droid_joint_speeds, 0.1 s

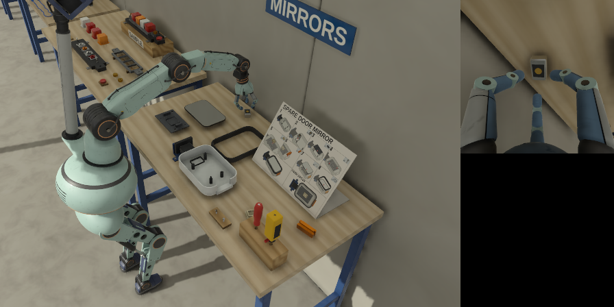R joints 2 54 47 -2 58 -112, 709 -35 62, 20 -4 -98, -35 93 -11, 49, tips 0 -33 146, 28 16 147, -28 16 147. Torso joints 258. Base. Camera -457 -1350 1241, 48 59 -65, 79 -61 2

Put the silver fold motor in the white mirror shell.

[0.00, 0.09, -0.11, 0.00, 0.02, 0.00, 0.65, 0.000, 0.000, 0.000, 0.000, 0.000, 0.000, 0.000, 0.000, 0.000, 0.000, 0.000, 0.000, 0.00]
